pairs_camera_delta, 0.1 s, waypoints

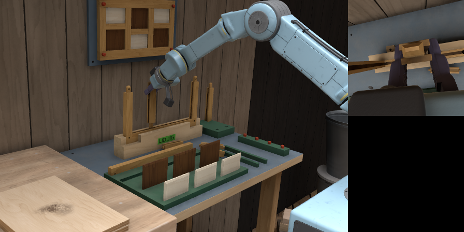R -88 -87 1418, -56 45 69, 71 -17 69, 25. Base. Camera 511, 5 -96 -28

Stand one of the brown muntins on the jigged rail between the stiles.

position x=+2 y=+19 z=+5 rotation rx=+0.4 ry=-0.6 rz=+0.3 grip=-25 | base forward=+0 left=+1 turn_left=+0.0
